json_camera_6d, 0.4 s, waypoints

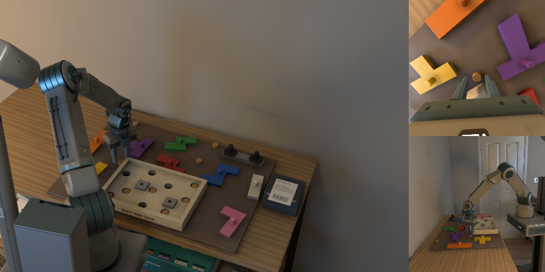R -301 78 2087, -5 80 59, 77 -34 53, 38. Base. Camera 1363, 6 -80 -59
{"arm": {"position": [-0.301, 0.078, 2.087], "rotation": [-0.631, -0.487, 0.604, 0.774, -0.342, 0.532], "gripper": 0.038}, "base": [0.000, 0.000, 0.000]}

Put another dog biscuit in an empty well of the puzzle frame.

{"arm": {"position": [-0.302, 0.085, 2.093], "rotation": [-0.630, -0.488, 0.604, 0.775, -0.343, 0.532], "gripper": 0.038}, "base": [0.000, 0.000, 0.000]}
